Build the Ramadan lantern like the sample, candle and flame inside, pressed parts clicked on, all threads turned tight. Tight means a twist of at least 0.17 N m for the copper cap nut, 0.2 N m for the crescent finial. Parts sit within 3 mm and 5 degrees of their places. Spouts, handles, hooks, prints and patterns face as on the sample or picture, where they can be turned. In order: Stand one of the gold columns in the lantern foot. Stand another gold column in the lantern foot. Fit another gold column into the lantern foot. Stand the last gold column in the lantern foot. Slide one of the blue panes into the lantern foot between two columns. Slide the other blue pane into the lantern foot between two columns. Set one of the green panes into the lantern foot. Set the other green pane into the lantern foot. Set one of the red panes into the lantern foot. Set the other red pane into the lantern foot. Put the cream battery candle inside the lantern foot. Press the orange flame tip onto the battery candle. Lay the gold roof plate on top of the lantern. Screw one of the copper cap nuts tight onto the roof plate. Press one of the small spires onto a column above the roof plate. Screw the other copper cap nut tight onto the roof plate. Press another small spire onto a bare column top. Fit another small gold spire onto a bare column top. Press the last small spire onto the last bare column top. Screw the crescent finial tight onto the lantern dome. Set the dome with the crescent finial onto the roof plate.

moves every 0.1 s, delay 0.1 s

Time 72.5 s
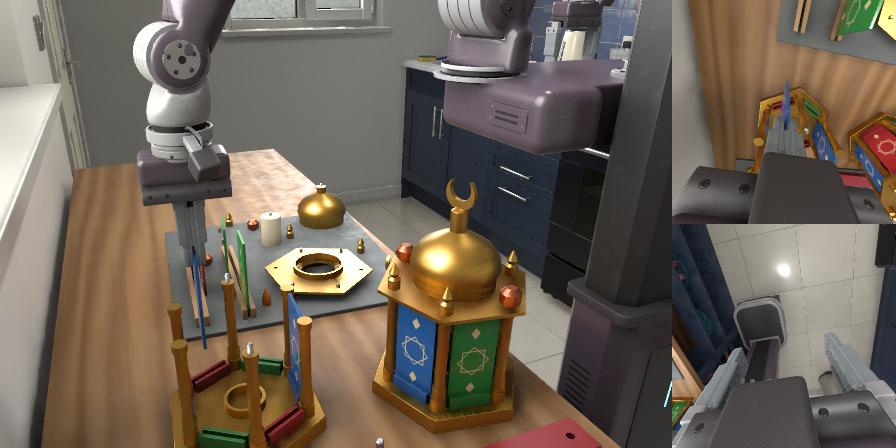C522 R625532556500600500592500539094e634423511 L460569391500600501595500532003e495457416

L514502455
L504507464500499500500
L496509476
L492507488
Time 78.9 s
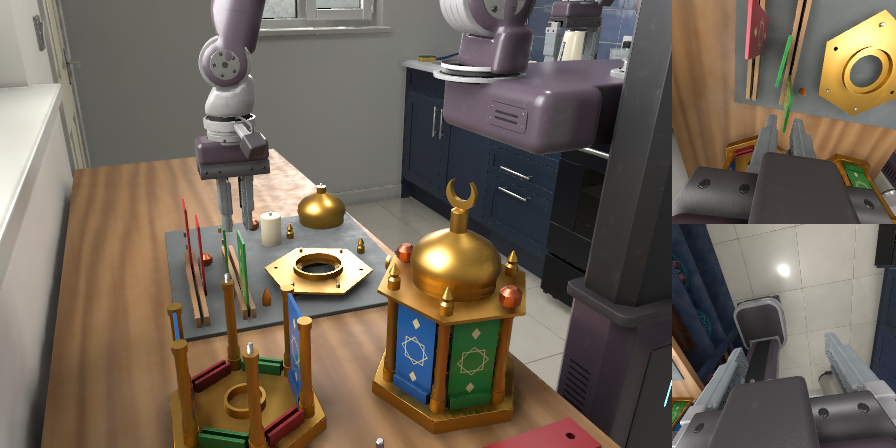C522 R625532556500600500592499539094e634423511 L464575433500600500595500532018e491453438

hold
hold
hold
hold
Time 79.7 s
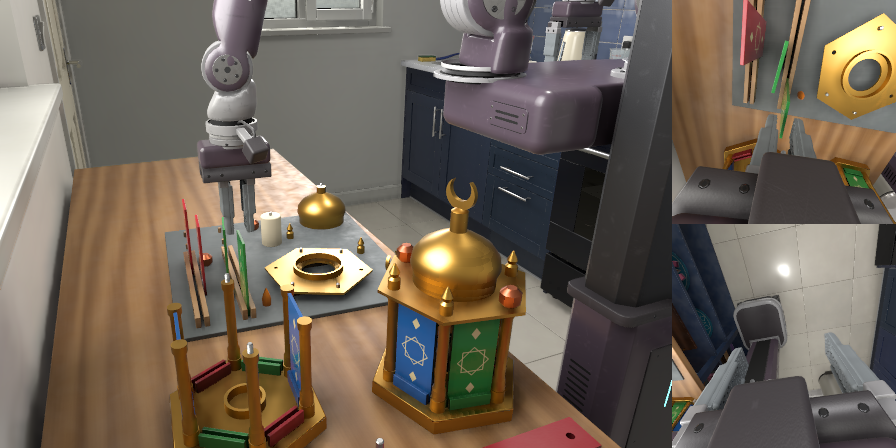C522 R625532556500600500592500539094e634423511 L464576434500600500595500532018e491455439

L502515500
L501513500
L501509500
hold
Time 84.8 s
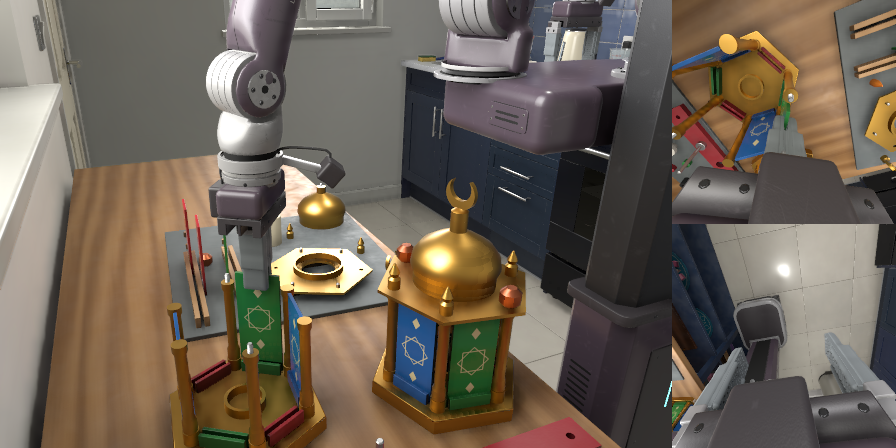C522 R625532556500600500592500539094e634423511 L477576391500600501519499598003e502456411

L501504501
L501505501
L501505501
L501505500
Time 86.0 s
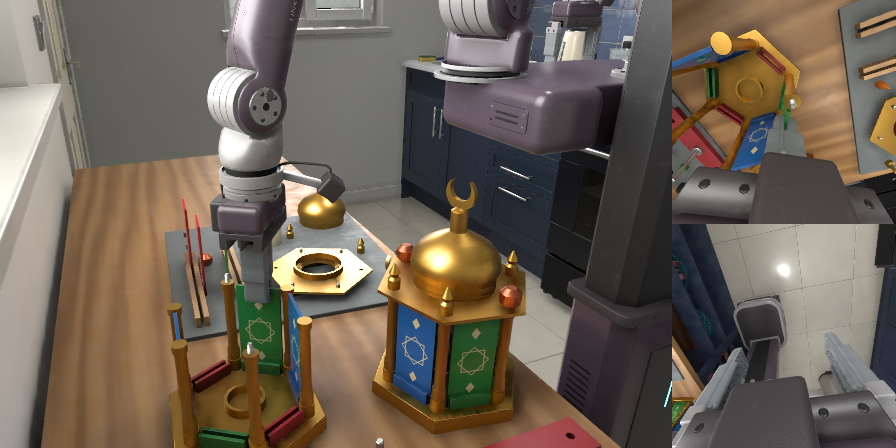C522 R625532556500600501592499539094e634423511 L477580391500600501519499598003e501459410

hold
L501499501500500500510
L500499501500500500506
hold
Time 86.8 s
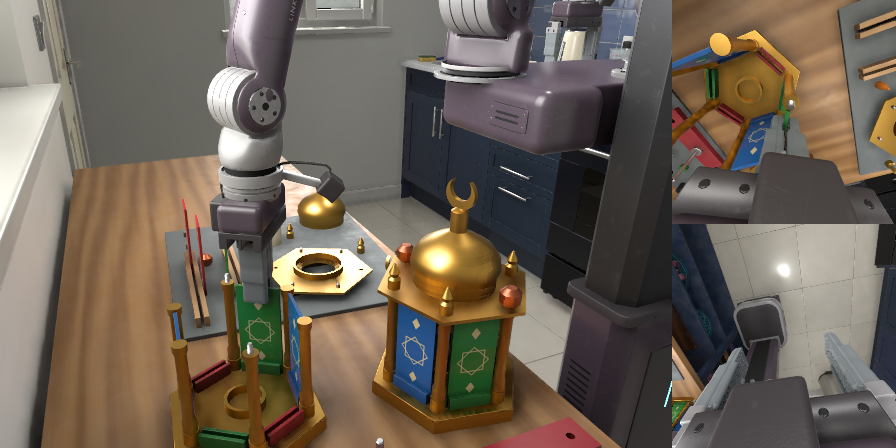C522 R625532556500600500592499539094e634423511 L477580391500600501519499598007e500459410

hold
L501495500500500500511
L501489500
L501479501500503500500
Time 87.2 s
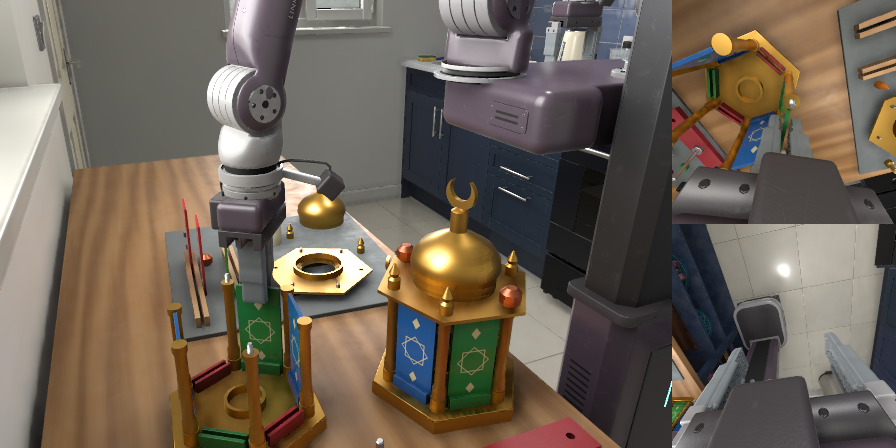C522 R625532556500600500592499539094e634423511 L477578391500600501519499598018e501459410

L501471503499507500500
L496472515499515500500
L490478529499522499500
L485488541500525499500
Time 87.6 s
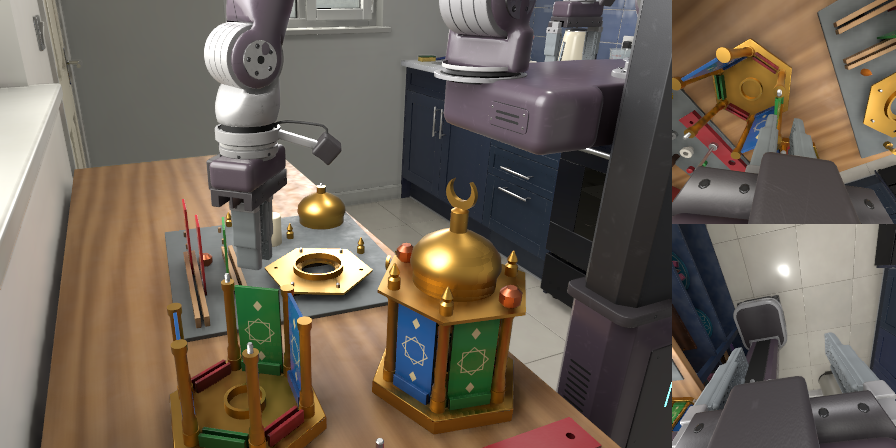C522 R625532556500600501592499539094e634423511 L476568395500600500534500594018e503451415

L483495548500526500500
L482499550501525500500
L482500551501525500500
L483502550501525500500
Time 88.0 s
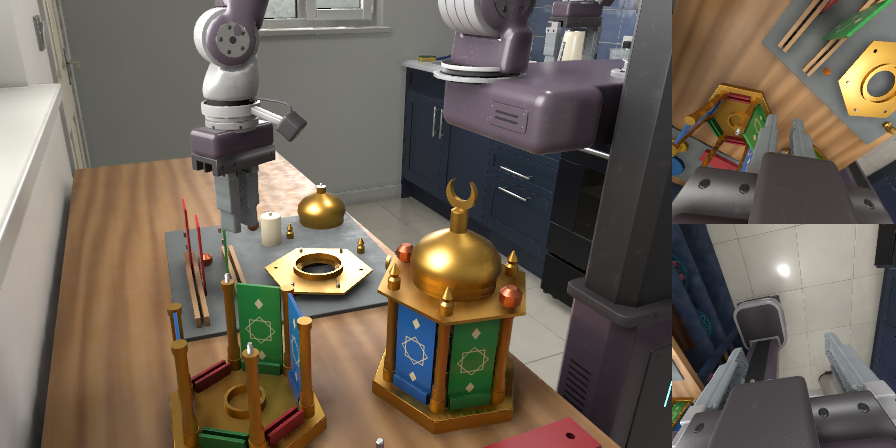C522 R625532556500600501592499539094e634423511 L468566415500600500567500575018e499447427

L483504550501525500500
L483509549501525500500
L484514546501525501500
L487517538501522501500
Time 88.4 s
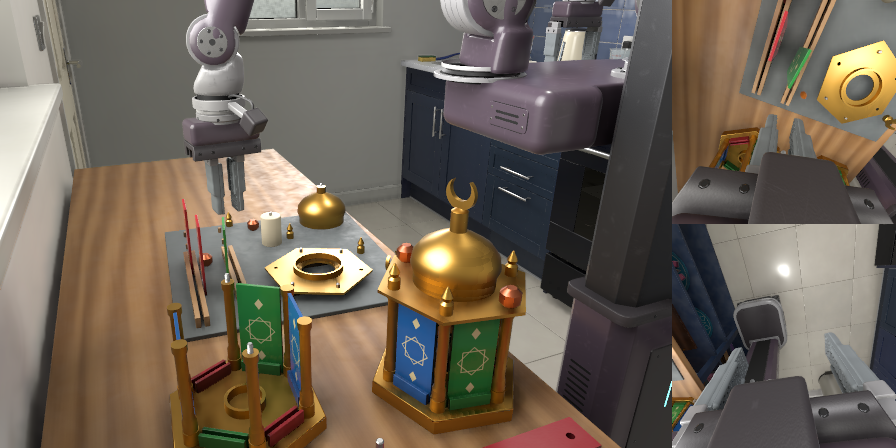C522 R625532556500600500592499539094e634423511 L460568435501600499589500545018e493450440

L490517529501517501500
L494513520501512500500
L497508511501507500500
L499503505500503501500
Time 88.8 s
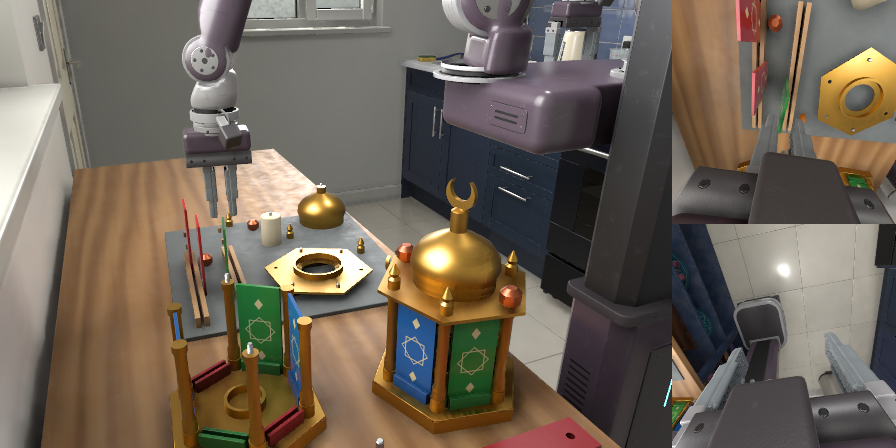C522 R625532556500600500592499539094e634423511 L455575447501600500597499523018e488456448

hold
hold
hold
hold
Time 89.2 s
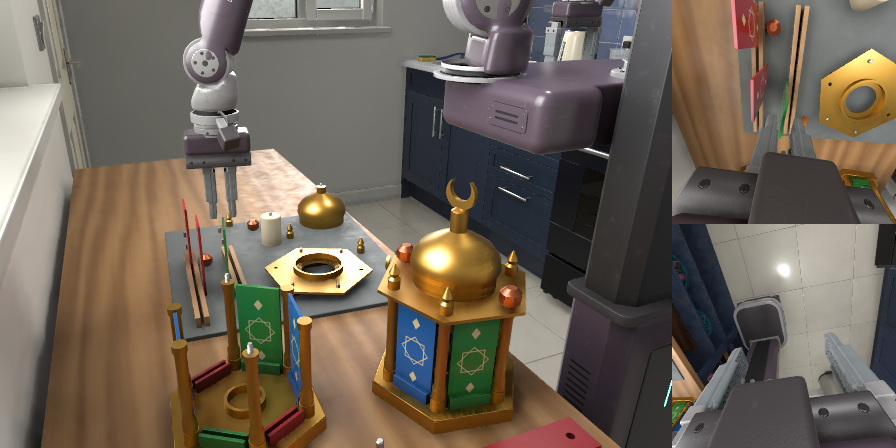C522 R625532556500600500592500539094e634423511 L455575447500600500598500522018e488457449

L501499499
L501499498
hold
hold
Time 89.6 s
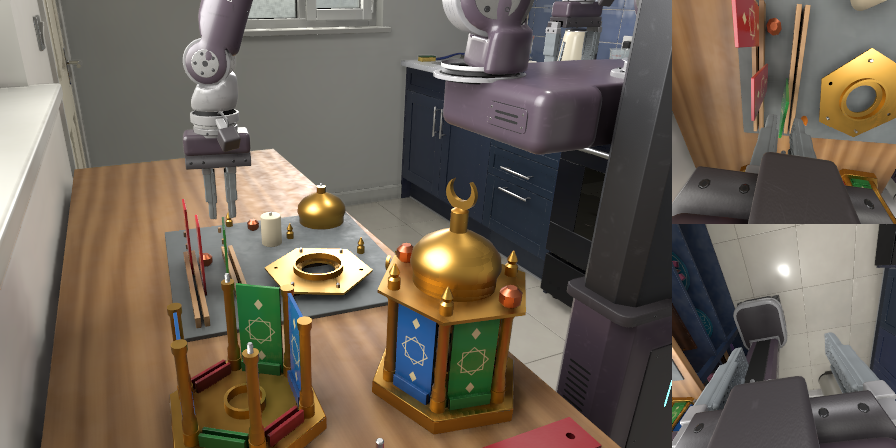C522 R625532556500600500592499539094e634423511 L455576447500600500597500522018e488457449

hold
L501502500
L501506499500501500500
L501511499
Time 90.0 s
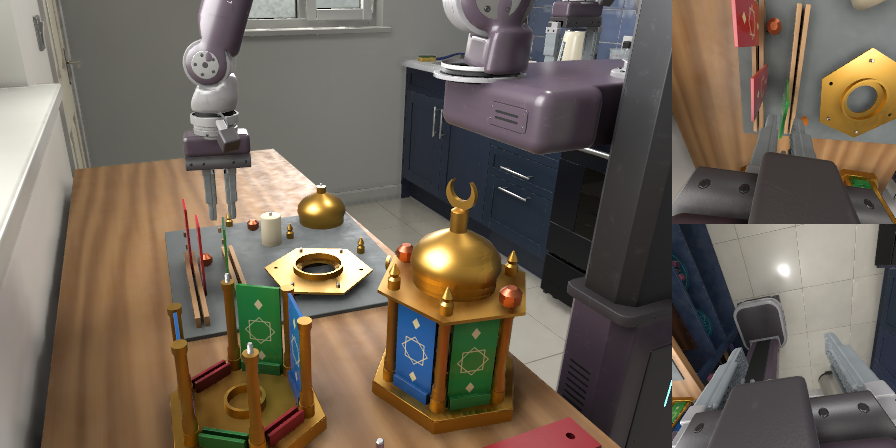C522 R625532556500600500592500539094e634423511 L455576447500600500597500522018e487457449

L501514499
L501512500
L502508500
L501503500
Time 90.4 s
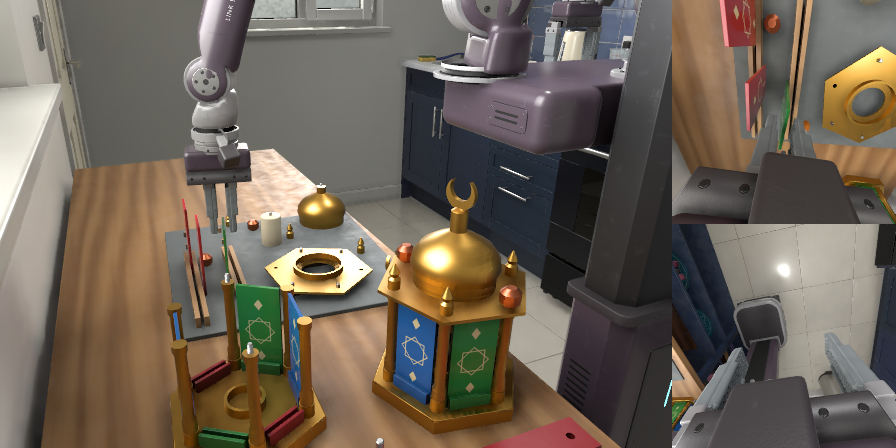C522 R625532556500600500592499539094e634423511 L455582447500600500598500521018e485461448

hold
hold
L502499500500500500482
hold
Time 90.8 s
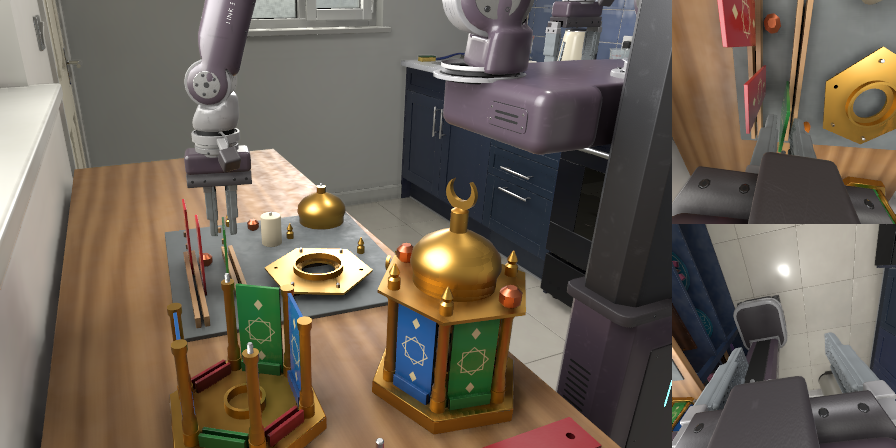C522 R625532556500600500592500539094e634423511 L455583447500600500598500521017e485462448

hold
hold
L501498500
L501494500
L501488499
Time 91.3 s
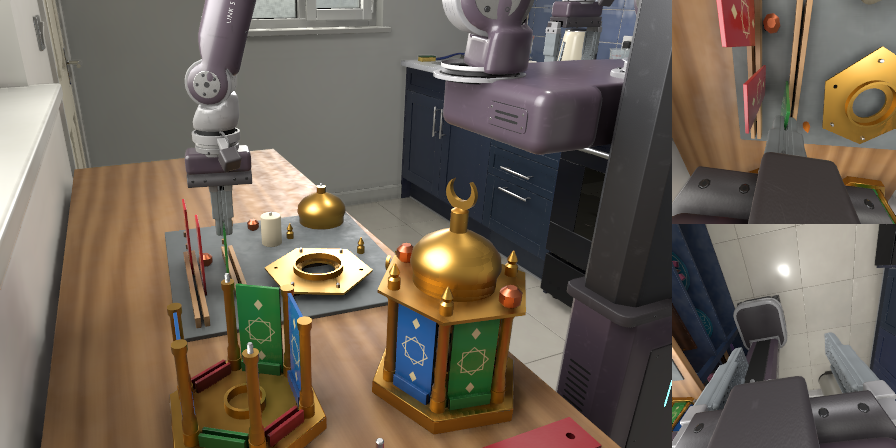C522 R625532556500600500592499539094e634423511 L455582447500600500598500521003e485462448

L502479493500498500500
L504472486500495500500
L506466475500490500500
L508463465500487500500
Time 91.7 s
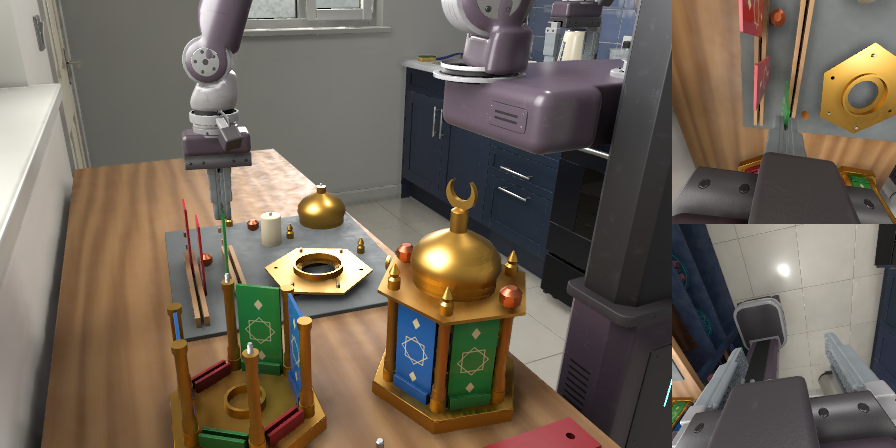C522 R625532556500600500592499539094e634423511 L456573443500600500596500526003e488456447

L509462460500485500500
L509461459500485499500
L509461460500485499500
L510462460500484499500
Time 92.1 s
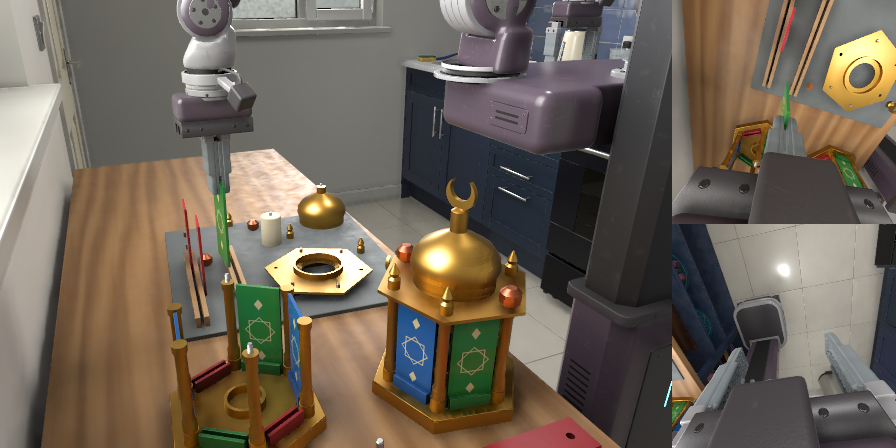C522 R625532556500600500592499539094e634423511 L460557426500600501589500546003e498444438

L511464457499484500500
L514469455499484499500
L517475453499483499500
L520482452499483500500
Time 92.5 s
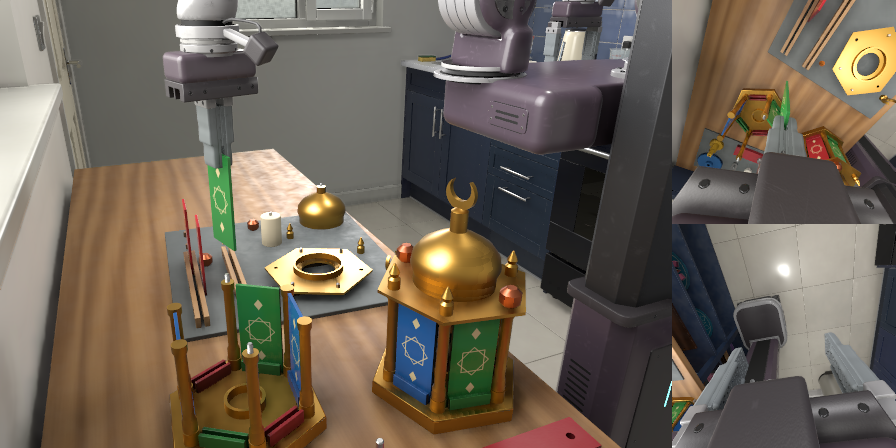C522 R625532556500600500592500539094e634423511 L465543408500600501575500566003e507436431

L523489450499484500500
L525497450500484499500
L522508451500483499500
L516520454499481500500
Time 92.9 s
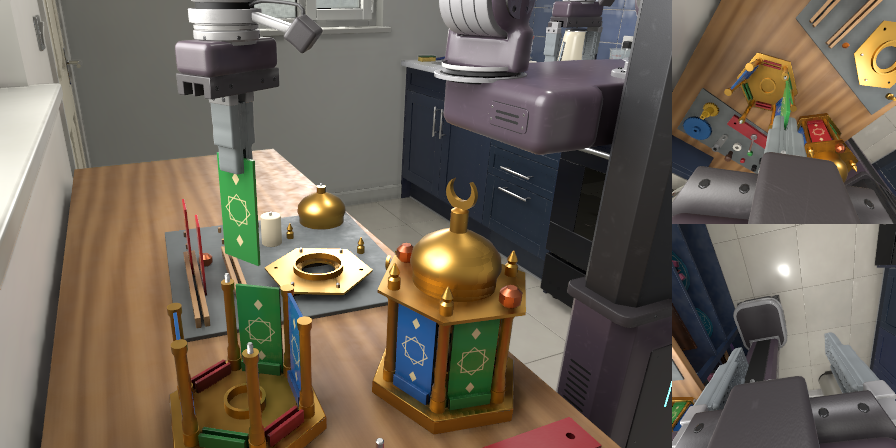C522 R625532556500600500592500539094e634423511 L475540387500600501557499582003e514435421

L506534462499481500500
L497543471499482500500
L490548479499484500500
L487548483499485500500
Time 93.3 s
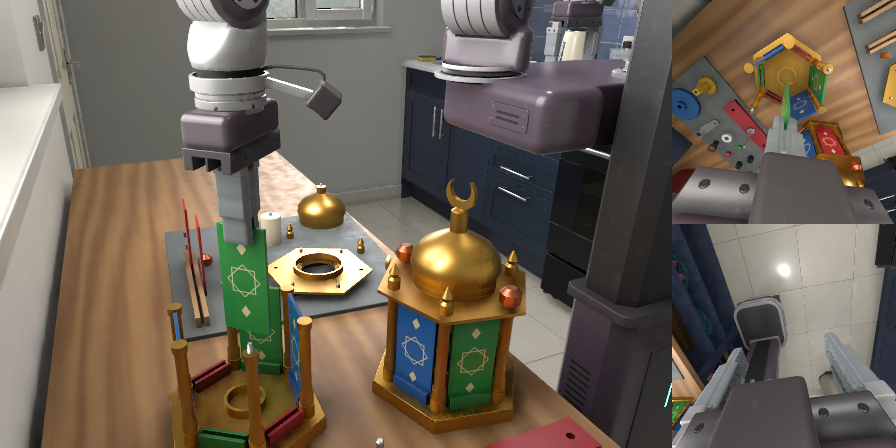C522 R625532556500600500592500539094e634423511 L476555372501600501533499594003e510446409

L488541483499489500500
L492530482499493501500
L496519485
L498510490
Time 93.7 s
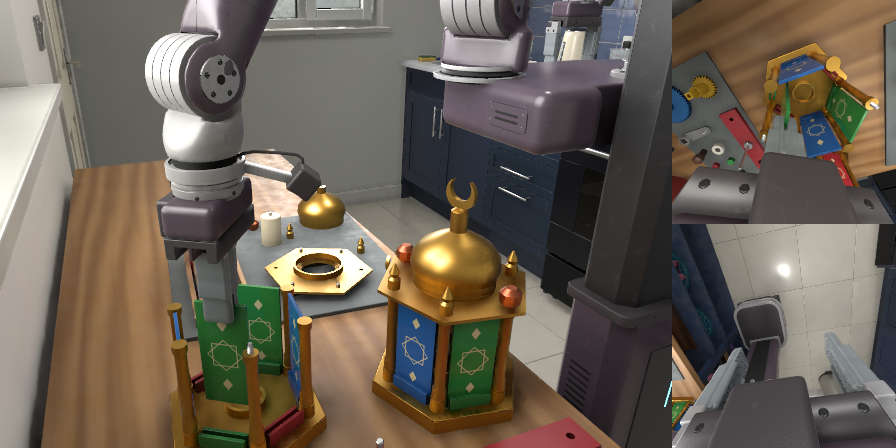C522 R625532556500600500592500539094e634423511 L472571364501600501520499598003e504462400

L499504495
hold
hold
hold
hold
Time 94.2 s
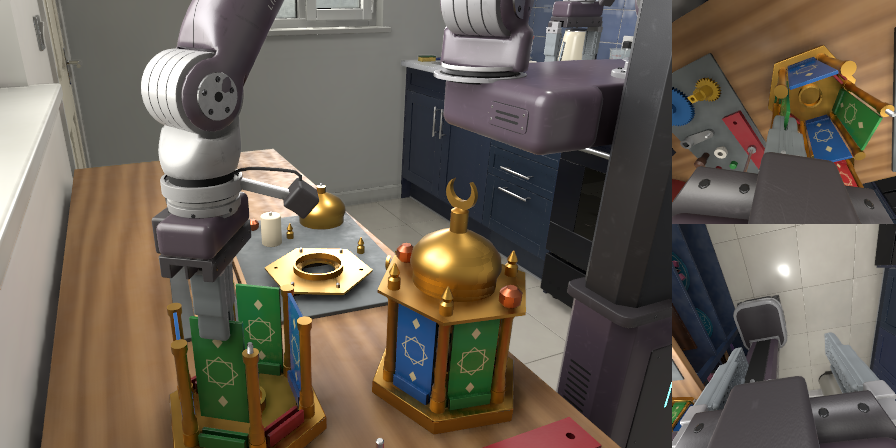C522 R625532556500600500592500539094e634423511 L471573362500600500520500598003e503466398

hold
L501499502
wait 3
L500499499
L500500497
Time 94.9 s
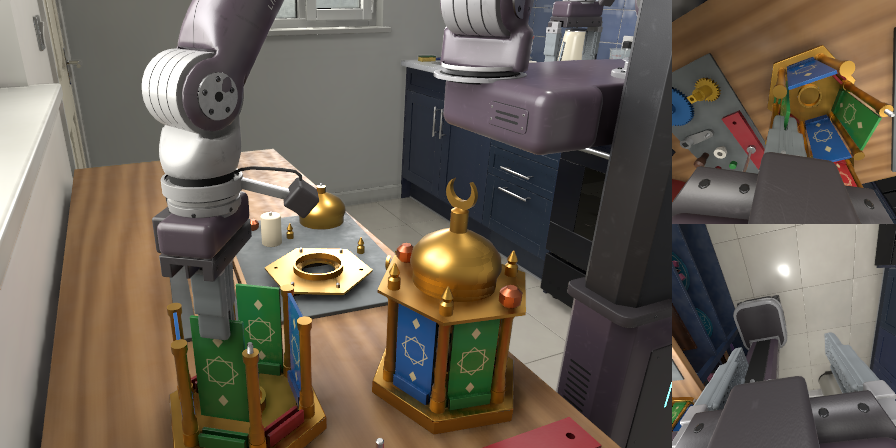C522 R625532556500600501592499539094e634423511 L471573363500600500520500598003e503465398

L500500496500499500500
L500501496
L500503497
L501504498
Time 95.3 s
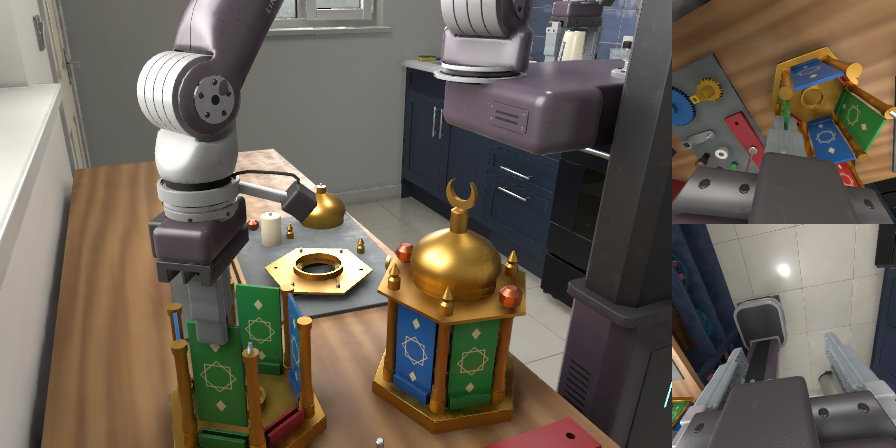C522 R625532556500600501592500539094e634423511 L471573361500600501519499598003e503467398

L501504498
L501504499
L500504501
L500505501
